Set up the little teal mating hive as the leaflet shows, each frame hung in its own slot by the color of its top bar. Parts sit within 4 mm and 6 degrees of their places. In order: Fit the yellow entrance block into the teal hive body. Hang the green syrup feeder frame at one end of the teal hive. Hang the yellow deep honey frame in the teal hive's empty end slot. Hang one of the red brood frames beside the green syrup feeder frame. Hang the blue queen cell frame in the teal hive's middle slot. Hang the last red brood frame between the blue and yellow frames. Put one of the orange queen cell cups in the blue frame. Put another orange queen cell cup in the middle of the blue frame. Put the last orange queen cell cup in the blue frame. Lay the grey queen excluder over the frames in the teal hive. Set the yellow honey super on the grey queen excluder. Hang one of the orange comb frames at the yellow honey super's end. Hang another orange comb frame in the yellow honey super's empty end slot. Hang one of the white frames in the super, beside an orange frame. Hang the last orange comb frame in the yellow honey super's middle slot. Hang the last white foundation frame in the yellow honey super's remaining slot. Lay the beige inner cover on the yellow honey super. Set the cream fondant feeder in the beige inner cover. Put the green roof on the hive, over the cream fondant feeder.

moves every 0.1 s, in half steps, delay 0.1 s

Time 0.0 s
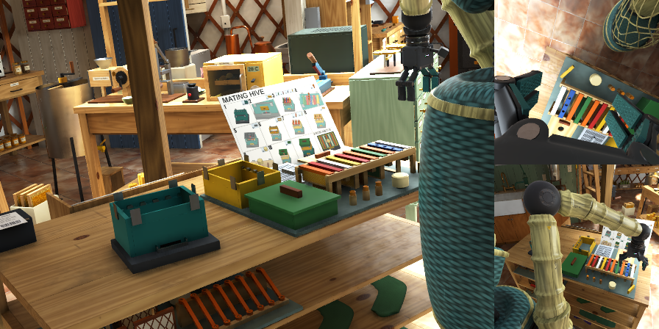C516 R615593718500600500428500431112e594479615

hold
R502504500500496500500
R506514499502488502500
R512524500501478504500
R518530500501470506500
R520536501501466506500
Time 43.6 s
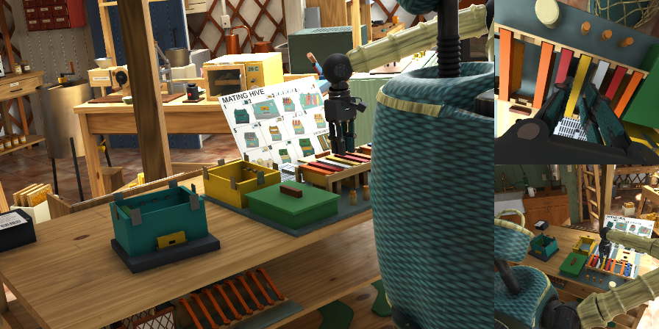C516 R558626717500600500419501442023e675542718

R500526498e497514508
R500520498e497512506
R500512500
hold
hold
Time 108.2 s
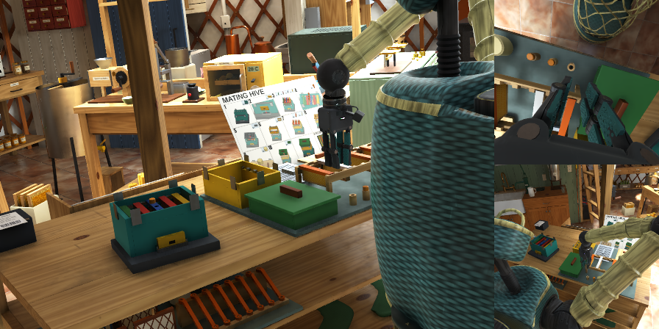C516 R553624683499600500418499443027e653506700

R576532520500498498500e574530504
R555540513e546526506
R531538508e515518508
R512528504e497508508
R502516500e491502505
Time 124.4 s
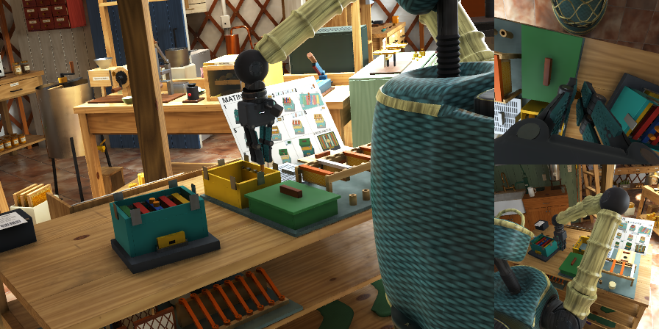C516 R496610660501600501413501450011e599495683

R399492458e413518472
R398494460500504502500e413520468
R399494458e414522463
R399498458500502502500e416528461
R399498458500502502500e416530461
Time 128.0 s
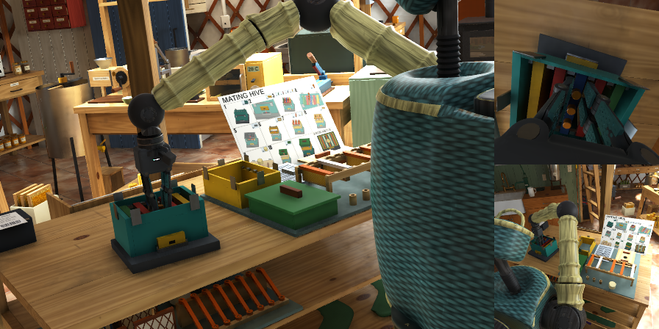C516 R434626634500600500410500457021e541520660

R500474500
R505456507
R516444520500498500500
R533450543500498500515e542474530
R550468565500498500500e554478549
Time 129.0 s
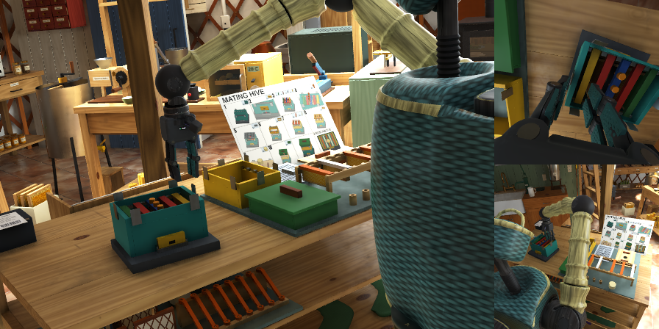C516 R450613657499600500412500453036e561511675

R563502585500498500500e562496550
R562504583500496498500e560498548
R562506583500496498500e559502544
R561508585500496498500e561504542
R562508583500496500500e561506542
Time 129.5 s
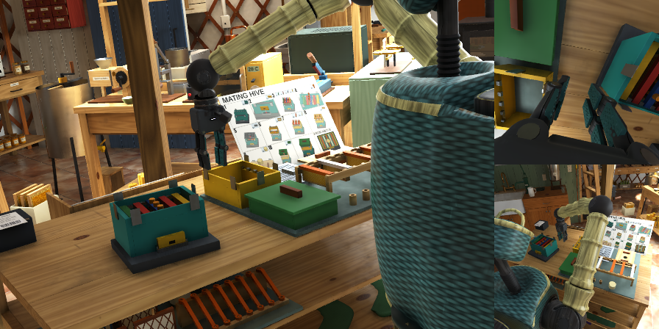C516 R467615680500600500413500451036e578510688

R562508583500496500500e561508540
R562510583e559510540
R562510583502496498500e558512538
R561510585e558514536
R562512583500496500500e558516532
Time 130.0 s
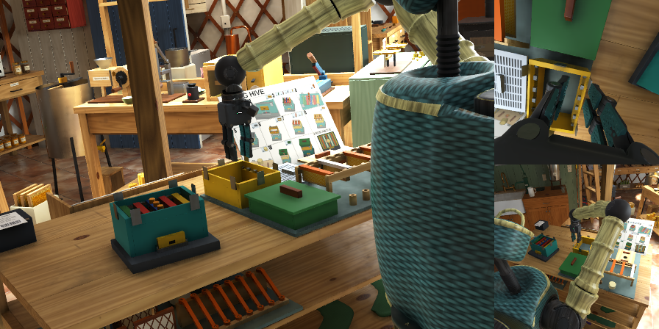C516 R484617703500600500415500447036e596513700

R562512583500496500500e557516530
R562510583e557518530
R562510583502498498500e555518529
R562512583502496498500e553520527
R560512582500496500500e551522525
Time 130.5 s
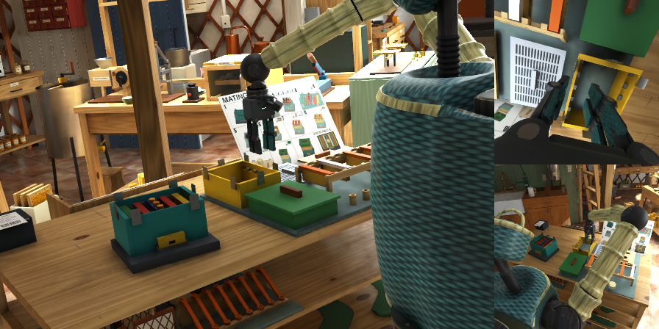C516 R501620727500600500416500445036e612518709

R558522580500496500500e547526524
R555536574e539530525
R543550558502498498500e525532523
R527558538
R514554518
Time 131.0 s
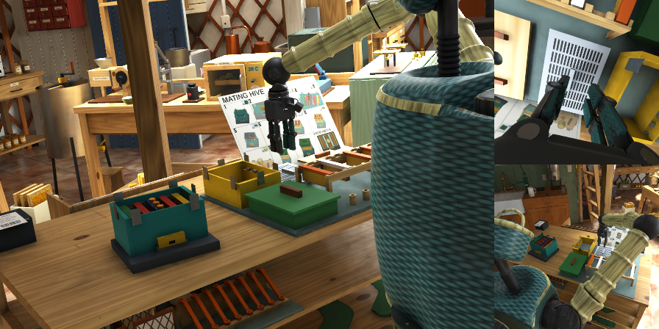C516 R516629747500600500418500442036e623526716

R505540507
R502524500
hold
hold
R498498500
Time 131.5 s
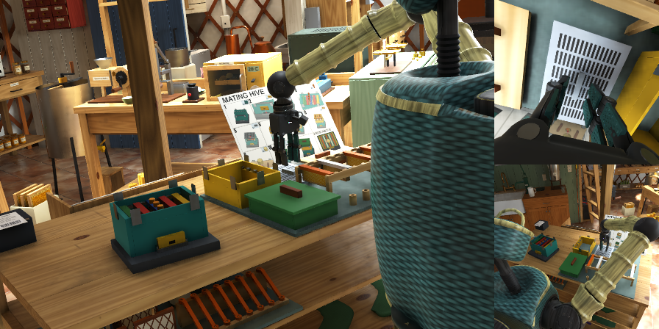C516 R518638750500600501418501442036e623529718

hold
R498508498
R499522494
R499528494
R499526496e499518510
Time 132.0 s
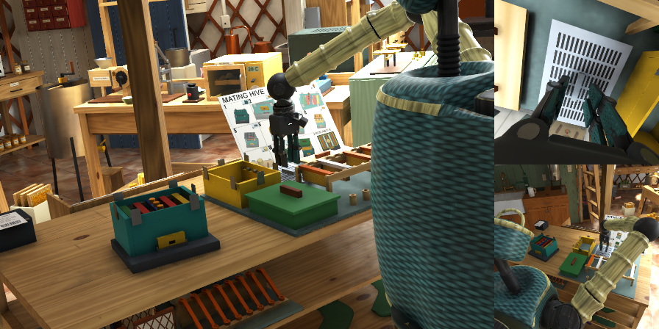C516 R518640749500600501418501442036e622530718

R500522498e501518510
R500520500498498502500e497512506
R500514500e498506502
R498506498500500500500e500502500
hold
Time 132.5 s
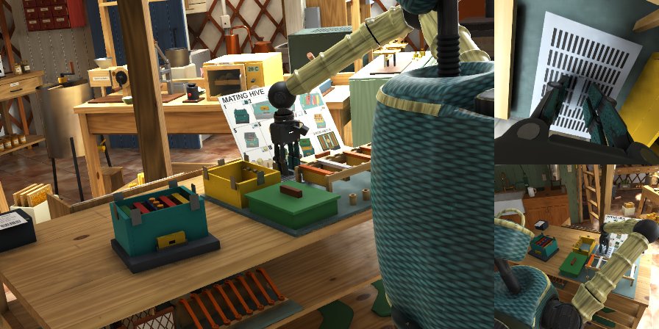C516 R518646749500600500419500442036e621533720

hold
R500500500500500500464
hold
hold
hold
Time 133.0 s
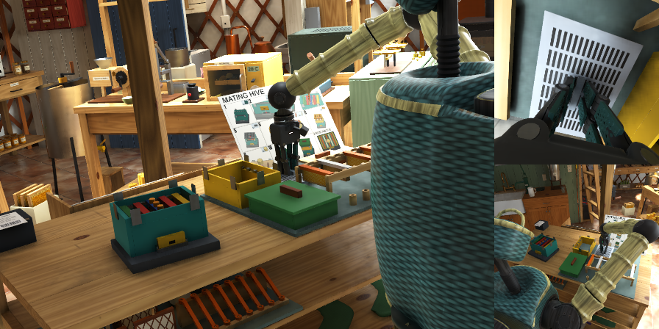C516 R518646749500600500419500442011e621533720

hold
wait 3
Re497492496
Re485480488
Re478472481
R500498498e479470479
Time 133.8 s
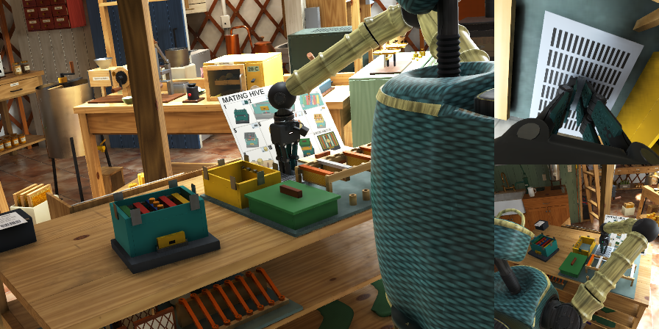C516 R518646749500600500419500442011e619531719

R500480500e490472483
R500454500e504472484
R500426500e518468482
R498408498e523466481
R484406484500508500500e507460475
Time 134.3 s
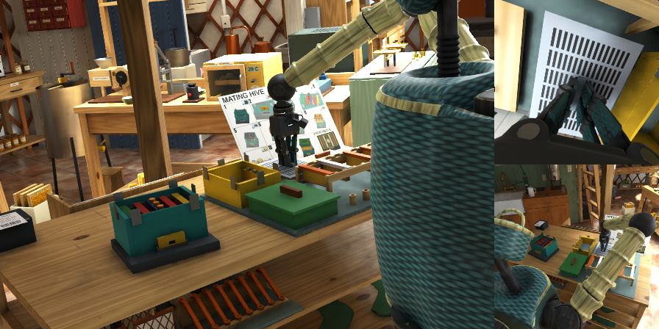C516 R518638749500600500419500442011e618523714

R466418465500520500500e484456468
R448442447500528498500e461460463
R438464437500532498500
R434480433500534500500
R432484433500536502500
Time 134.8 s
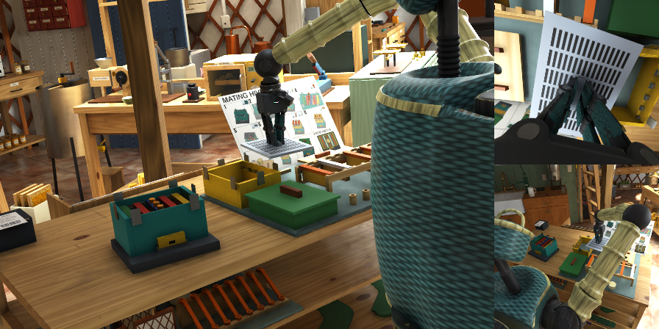C516 R508619739500600501409501458011e612512705

R434486431498536502500e438478462
R434486433498536500500e438480462
R434486433500536500500e437480457
R434484433500536500500e438480451
R434484431500536502500e438482450
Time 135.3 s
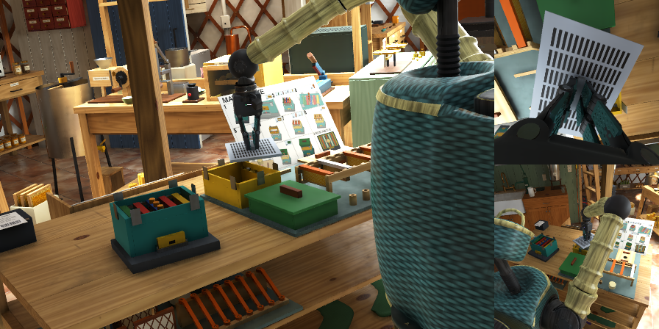C516 R490616720500600500400500492011e595505693

R434486433500536502500e438486448
R434488433500536500500e436488447
R432488433500536500500e439492446
R432488433500536502500e439492444
R434490433500536502500e441496442
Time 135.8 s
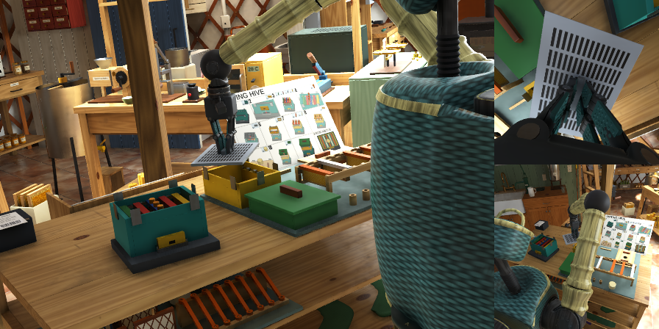C516 R472612702500600500404500526011e577501678

R434490433500536500500e441500444
R434494431500534500500e445508455
R434496431500534502500e447510455
R434494431500536502500e445510446
R432492431500536502500e443512440
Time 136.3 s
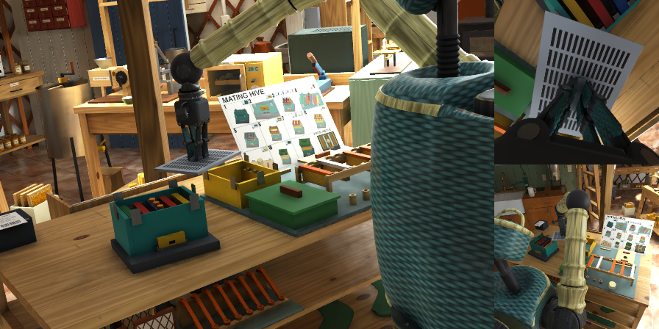C516 R454610683500600500418500557011e562502663

R432494431500536500500e443516440
R434496433500536500500e450524463
R434496435500534502500e461534493
R441496442500530502500e466540510
R452496449500526502500e472538512
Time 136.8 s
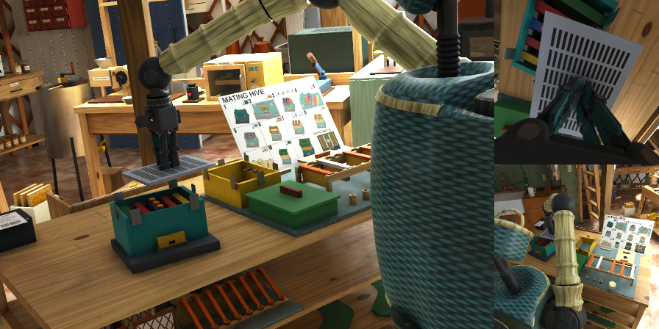C516 R435609664500600501442500581011e547508652

R465496461500520502500e479528509
R475498473500514502500e483520504
R488498486
R497500496498502500500
hold
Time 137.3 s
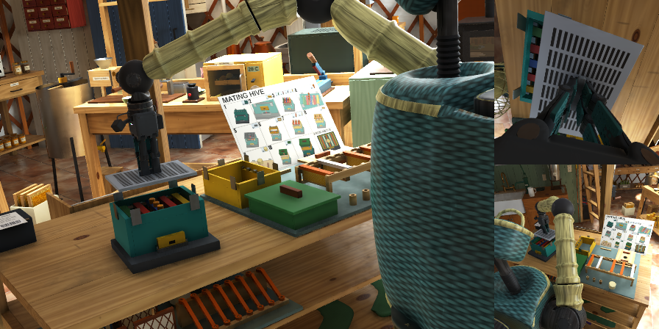C516 R426608655500600501456499590011e542515653

hold
hold
hold
hold
R507500479
R514506455502500500500e506488497
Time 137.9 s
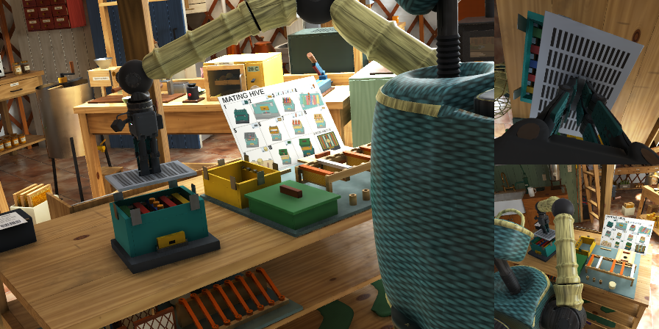C516 R427608654500600500456500590011e542515653

R518512442e507492505
R516520442e503494496
R511528461e497498492
R505532480e492506497
R501530494e492510503
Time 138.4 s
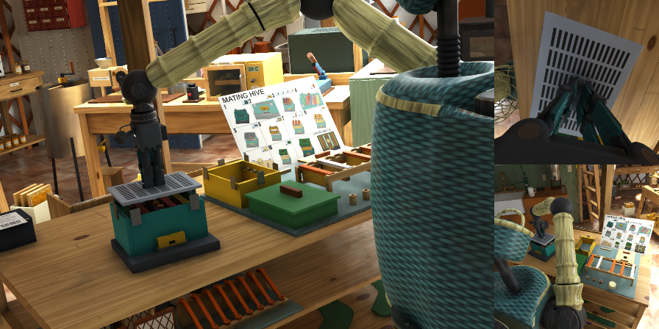C516 R430614642500600501456499590011e543513652

R502528500e494510503
R502522500e496508501
R500518500e494508501
R500510500
hold
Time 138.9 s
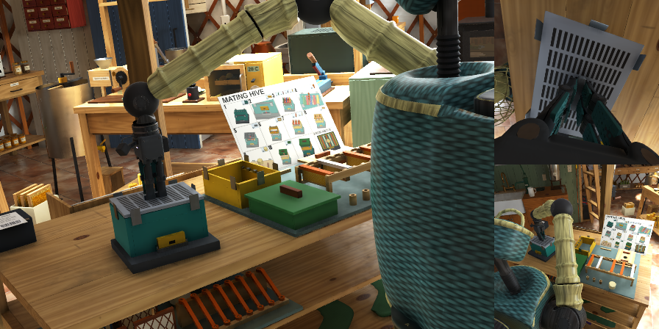C516 R430621641500600501456499590012e541516652

hold
R500500500500500500512
hold
hold
hold
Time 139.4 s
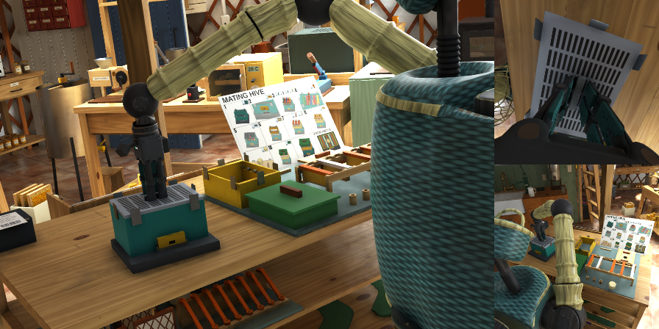C516 R430621641500600500456500590024e541516652

R500496498
R500482500
R504466503500498500500
R516460518500490500500
R529464538500480500510e536482535
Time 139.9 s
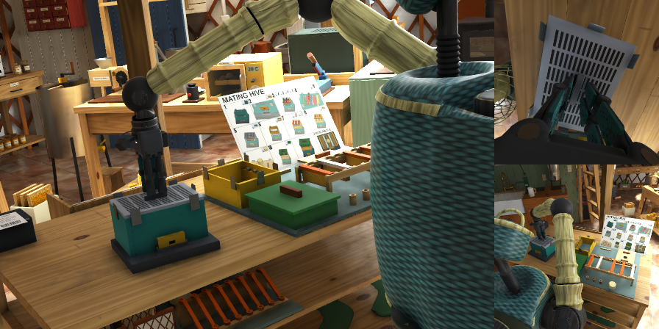C516 R431616642500600501455500589024e542514652

R539478556500472500500e543488554
R546494567500466500500e546494563
R548500567500464500500e548496563
R550502567500464500500e548500563
R550502567500464498500e548502561
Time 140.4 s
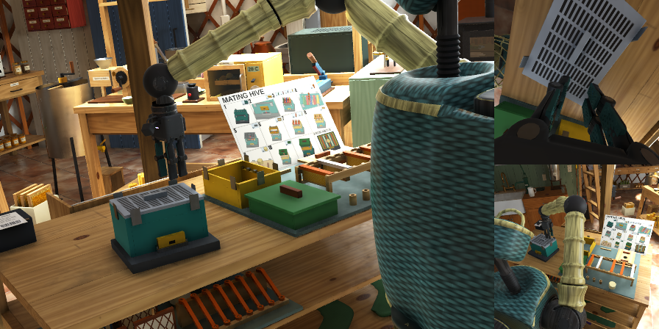C516 R442612658499600501431499572034e553511666

R550502567500464498500e547506559
R548502567500464498500e549508559
R548504567500464500500e549510557
R548504567500464500500e549510555
R548506565500464498500e550514553
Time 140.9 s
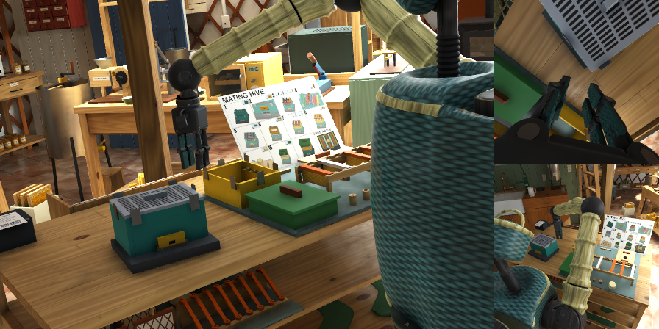C516 R455613677499600500410499545034e567513682

R546508563500464498500e548516551
R546510563500464498500e548518549
R546510563500464500500e548518547
R546510565502464500500e551520545
R546510565502464500500e549522543
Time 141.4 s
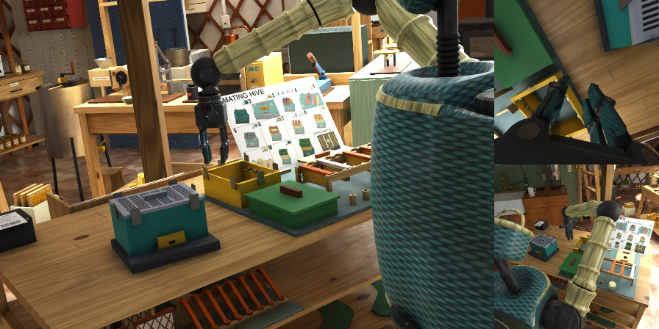C516 R468615695499600500401499511034e581517696

R546512563500464500500e549524541
R546510563500464498500e549524541
R546510565500464498500e547526538
R546512565500464500500e548526535
R546514565500464500500e548526533
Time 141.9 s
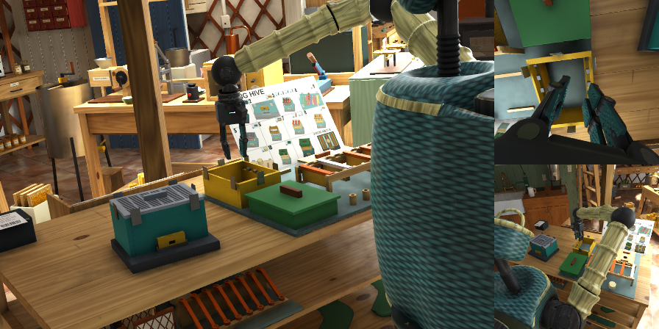C516 R481618712499600500403499477034e595524708

R546512563500464498500e546528532
R545514560500466498500e544528530
R539520554500470500500e539526525
R532522545502476500500e532524520
R520524529502484500500
